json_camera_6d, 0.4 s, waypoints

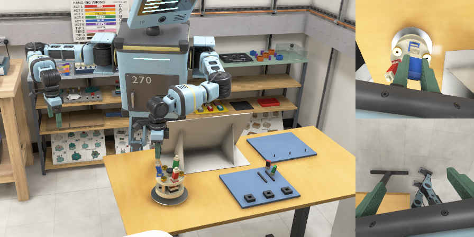R -567 5 1851, -4 89 45, -55 -39 74, 110. L -81 143 1635, -1 90 45, 3 -45 89, 19. Base. Camera 1074, 2 -89 -45
{"right": {"position": [-0.567, 0.005, 1.851], "rotation": [-0.836, 0.220, -0.503, -0.548, -0.394, 0.738], "gripper": 0.110}, "left": {"position": [-0.081, 0.143, 1.635], "rotation": [-1.000, -0.024, 0.018, 0.027, -0.445, 0.895], "gripper": 0.019}, "base": [0.000, 0.000, 0.000]}

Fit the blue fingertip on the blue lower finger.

{"right": {"position": [-0.567, 0.005, 1.852], "rotation": [-0.836, 0.220, -0.503, -0.548, -0.394, 0.738], "gripper": 0.110}, "left": {"position": [-0.081, 0.144, 1.635], "rotation": [-1.000, -0.025, 0.018, 0.027, -0.444, 0.896], "gripper": 0.010}, "base": [0.000, 0.000, 0.000]}
